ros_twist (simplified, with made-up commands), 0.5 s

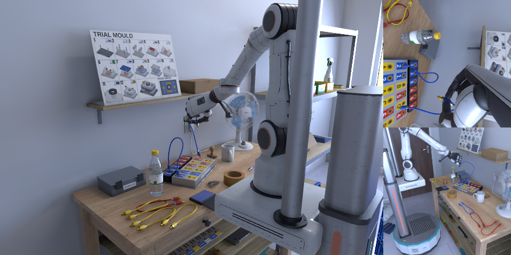R 597 -200 309, 53 -52 -67, 66 75 -7, 0, tips 24 51 155, 26 80 157, 9 64 88, -14 61 79, -31 59 72. Base. Camera -327 843 641, 66 -71 -25, -74 -68 0

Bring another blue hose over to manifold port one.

twist: {linear: {x: -0.035, y: 0.035, z: -0.044}, angular: {x: 0.00, y: 0.00, z: 0.00}}
gripper: {position: 0.000}
thumb: {thumb_x: 0.000, thumb_y: 0.000, thumb_z: 0.000}
index: {index_x: 0.000, index_y: 0.000, index_z: 0.000}
middle: {middle_x: 0.000, middle_y: 0.000, middle_z: 0.000}
ring: {ring_x: 0.000, ring_y: 0.000, ring_z: 0.000}
little: {little_x: 0.000, little_y: 0.000, little_z: 0.000}
cmd_vel: {linear: {x: 0.000, y: 0.000}, angular: {z: 0.000}}
